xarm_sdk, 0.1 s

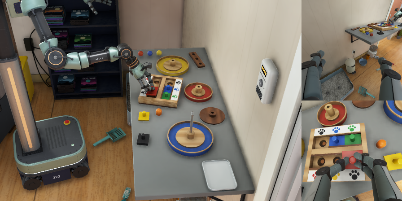R 557 -519 82, 50 -22 -84, -52 -85 -8, 9, tips 0 -13 145, 12 13 147, -12 13 147. L 516 335 138, 61 -72 -34, -78 -62 -8, 126, tips 0 75 145, 12 -74 147, -12 -74 147. Base. Camera 54 -1945 1213, 26 73 -63, 94 -33 0
right.set_servo_cartesian([556.7, -519.3, 81.7, -174.8, -32.6, -34.0])
right.set_gripper_position(60)
right.move_thumb(0.0, -13.2, 145.5)
right.move_index(11.5, 12.7, 146.5)
right.move_middle(-11.5, 12.8, 146.8)
left.set_servo_cartesian([515.9, 334.8, 137.9, -166.8, -69.6, -63.9])
left.set_gripper_position(850)
left.move_thumb(0.0, 75.1, 145.4)
left.move_index(11.5, -74.1, 146.5)
left.move_middle(-11.5, -74.1, 146.5)
base.move(0.0, 0.0, 0.0)

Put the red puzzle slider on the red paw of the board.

right.set_servo_cartesian([556.8, -518.9, 79.7, -174.8, -32.5, -34.0])
right.set_gripper_position(0)
right.move_thumb(0.0, -2.5, 141.3)
right.move_index(11.5, 4.4, 143.5)
right.move_middle(-11.5, 3.5, 143.3)
left.set_servo_cartesian([515.7, 334.7, 138.0, -166.8, -69.7, -63.9])
base.move(0.1, -0.1, 0.0)
